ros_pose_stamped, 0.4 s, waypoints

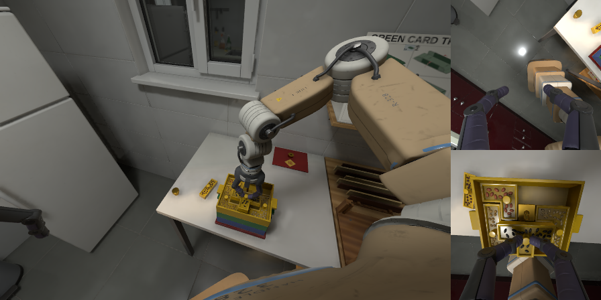R 330 -234 978, -1 0 -100, -68 -73 0, 8, tips 0 -12 145, 0 13 146. L 341 265 1166, 0 0 -100, 0 -100 0, 59, tips 0 38 146, 0 -38 146. Base. Head -26 43. Camera 92 -36 1480, 66 -32 -68, -44 -90 0
right_pose: {position: {x: 0.3300, y: -0.2340, z: 0.9784}, orientation: {x: 0.930, y: -0.368, z: -0.003, w: 0.001}}
right_gripper: {position: 0.0084}
right_thumb: {thumb_x: 0.0000, thumb_y: -0.0121, thumb_z: 0.1455}
right_index: {index_x: 0.0000, index_y: 0.0129, index_z: 0.1459}
left_pose: {position: {x: 0.3407, y: 0.2648, z: 1.1656}, orientation: {x: -1.000, y: 0.000, z: 0.001, w: 0.001}}
left_gripper: {position: 0.0594}
left_thumb: {thumb_x: 0.0000, thumb_y: 0.0385, thumb_z: 0.1457}
left_index: {index_x: 0.0000, index_y: -0.0375, index_z: 0.1464}
base: {forward: 0.0000, left: 0.0000, turn_left: 0.000}
head: {pan: -0.450, tilt: 0.750}

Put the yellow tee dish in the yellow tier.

right_pose: {position: {x: 0.3246, y: -0.2314, z: 0.9664}, orientation: {x: 0.930, y: -0.369, z: -0.004, w: 0.001}}
right_gripper: {position: 0.0000}
right_thumb: {thumb_x: 0.0000, thumb_y: 0.0013, thumb_z: 0.1388}
right_index: {index_x: 0.0000, index_y: -0.0080, index_z: 0.1358}
left_pose: {position: {x: 0.3405, y: 0.2642, z: 1.1658}, orientation: {x: -1.000, y: 0.000, z: 0.001, w: 0.001}}
left_gripper: {position: 0.0591}
left_thumb: {thumb_x: 0.0000, thumb_y: 0.0387, thumb_z: 0.1458}
left_index: {index_x: 0.0000, index_y: -0.0376, index_z: 0.1465}
head: {pan: -0.442, tilt: 0.756}
